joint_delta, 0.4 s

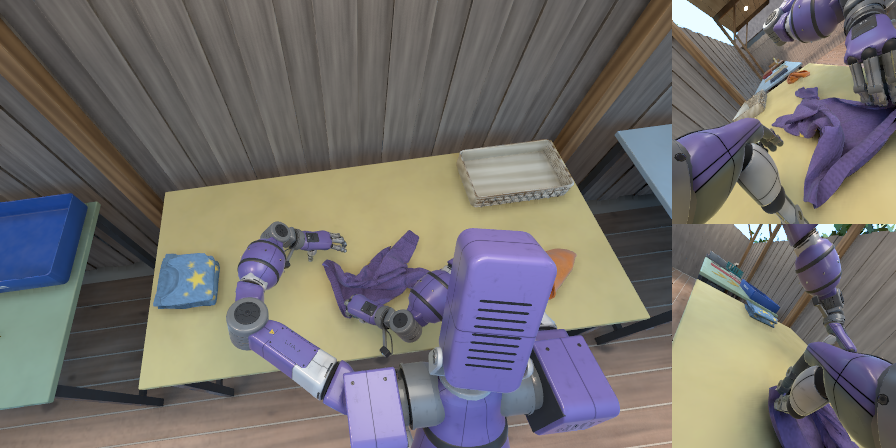R joints 111 3 -114 122 8 -69 95, 341 199 830, 22 26 -94, 60 72 34, 0, tips 14 39 125, 22 49 125, 4 50 125, -12 47 121. L joints 122 58 -110 76 -33 60 90, 540 252 858, 3 -18 -98, -11 98 -18, 96, tips 15 12 123, 21 -106 124, 4 -106 125, -13 -107 121. Torso joints 367. Base. Camera 37 216 1943, 49 0 -87, -11 -99 -6

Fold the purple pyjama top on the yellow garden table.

R500500500501500500500500t506535482i497479489m501490494r500500500 L502507487502504495506500t500500500i500500500m500500500r500500500 B500500500
